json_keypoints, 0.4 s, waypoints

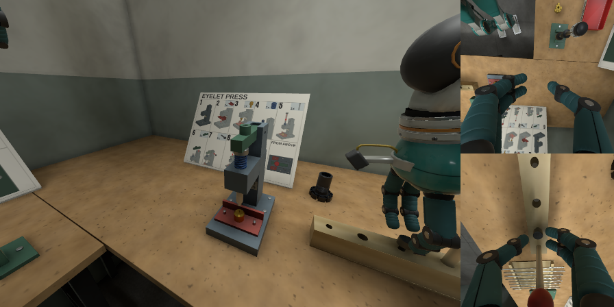R 409 -217 82, -5 -19 -98, 97 -25 0, 26, tips 0 -22 145, 12 21 147, -12 22 147. L 337 328 338, 1 -2 -100, 25 97 -1, 33, tips 0 25 145, 12 -24 147, -12 -25 147. Base. Head 11 23. Camera 194 18 281, 90 17 -39, 19 -98 0
{"right": {"points": [415.0, -194.3, 200.2, 386.5, -210.8, 82.5, 431.4, -222.6, 82.4], "thumb": [0.0, -22.3, 145.4], "index": [11.5, 21.0, 147.1], "middle": [-11.5, 21.5, 146.8]}, "left": {"points": [336.2, 330.4, 458.1, 343.9, 353.9, 337.8, 330.5, 302.8, 338.6], "thumb": [0.0, 25.4, 145.2], "index": [11.5, -24.2, 146.5], "middle": [-11.5, -24.7, 147.0]}, "base": [0.0, 0.0, 0.000], "head": [0.191, 0.401]}

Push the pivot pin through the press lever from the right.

{"right": {"points": [412.6, -193.7, 184.0, 384.4, -211.1, 66.3, 429.6, -223.0, 66.5], "thumb": [0.0, -22.4, 145.5], "index": [11.5, 21.0, 146.8], "middle": [-11.5, 21.6, 146.8]}, "left": {"points": [337.2, 331.4, 458.5, 344.7, 354.5, 338.1, 331.4, 304.0, 338.9], "thumb": [0.0, 25.8, 145.1], "index": [11.5, -23.7, 146.4], "middle": [-11.5, -24.8, 147.0]}, "base": [0.0, -0.2, 0.000]}
